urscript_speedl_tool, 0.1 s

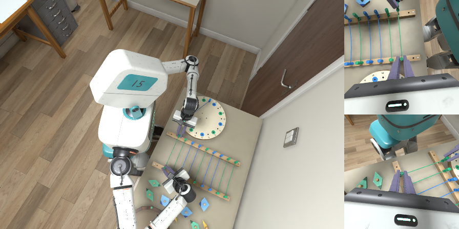R 13 1111 104, -38 79 48, 78 0 62, 12. L 97 1110 302, -14 92 -36, -93 0 36, 12. Base. Camera 1184, 4 93 36, 100 -5 0

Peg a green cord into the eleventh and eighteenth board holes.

speedl(in_tool([0.130, 0.076, -0.071, -0.04, 0.05, 0.09]), a=5) # right
rq_move(255) # right
speedl(in_tool([-0.037, -0.051, -0.166, 0.06, 0.01, -0.08]), a=5) # left
rq_move(254) # left
set_base([0.000, 0.000, 0.00])
